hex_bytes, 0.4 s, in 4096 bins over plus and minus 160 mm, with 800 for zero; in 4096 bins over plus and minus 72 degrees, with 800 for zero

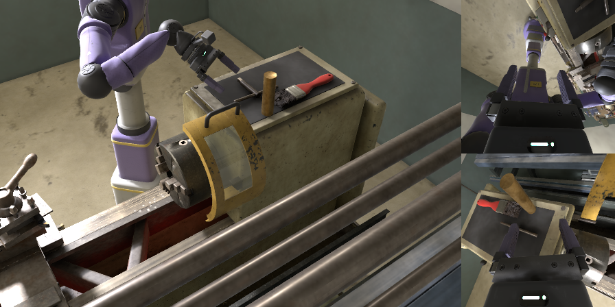R -2 700 1028, 78 53 -32, -49 20 -85, 68. L -22 537 1295, 0 100 0, -18 0 -98, 68. Camera 2093, 1 68 73, 100 -1 0

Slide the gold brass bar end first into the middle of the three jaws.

8F864C8F58228786A80028037FD7FD800800800000
